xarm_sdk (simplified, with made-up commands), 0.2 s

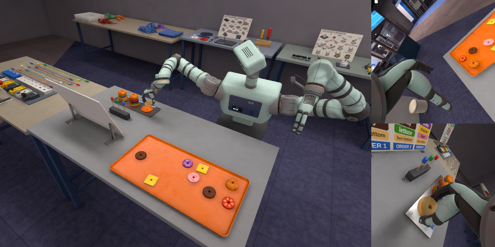R 337 -548 103, 0 0 -100, -1 -100 0, 51, tips 13 7 104, 17 71 106, 3 71 105. L 483 242 331, 0 0 -100, -100 0 0, 81, tips 13 10 103, 18 -89 104, 3 -90 105. Base. Camera 1229 124 782, -72 -33 -61, -45 89 4
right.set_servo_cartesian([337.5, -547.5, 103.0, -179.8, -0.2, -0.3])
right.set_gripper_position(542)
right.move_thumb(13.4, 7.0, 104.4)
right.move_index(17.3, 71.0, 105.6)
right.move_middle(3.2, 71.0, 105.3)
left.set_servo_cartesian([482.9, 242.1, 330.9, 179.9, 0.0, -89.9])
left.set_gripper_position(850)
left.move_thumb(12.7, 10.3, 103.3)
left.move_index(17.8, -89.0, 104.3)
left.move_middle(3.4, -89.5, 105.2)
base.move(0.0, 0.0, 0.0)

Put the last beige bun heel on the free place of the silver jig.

right.set_servo_cartesian([312.8, -581.7, 100.1, -180.5, -0.2, -4.0])
right.set_gripper_position(388)
right.move_thumb(13.7, 11.1, 104.4)
right.move_index(17.9, 68.2, 105.6)
right.move_middle(3.3, 69.0, 105.0)
left.set_servo_cartesian([482.9, 242.1, 331.0, 179.9, 0.0, -89.9])
